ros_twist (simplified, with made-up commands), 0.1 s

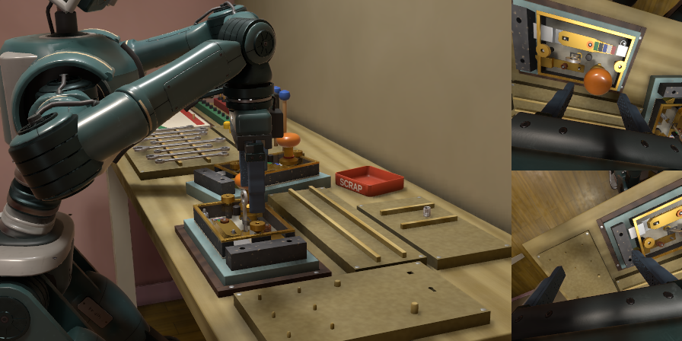R 310 -389 149, 0 1 -100, 1 100 1, 110. L 343 -143 129, 0 0 -100, -19 98 0, 72. Base. Camera 201 -1373 460, 11 96 -27, 99 -13 -3

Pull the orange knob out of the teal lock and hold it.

right_twist: {linear: {x: 0.000, y: 0.000, z: 0.000}, angular: {x: 0.00, y: 0.00, z: 0.00}}
right_gripper: {position: 0.110}
left_twist: {linear: {x: -0.012, y: -0.002, z: -0.031}, angular: {x: 0.00, y: 0.00, z: 0.00}}
left_gripper: {position: 0.072}
cmd_vel: {linear: {x: 0.000, y: 0.000}, angular: {z: 0.00}}
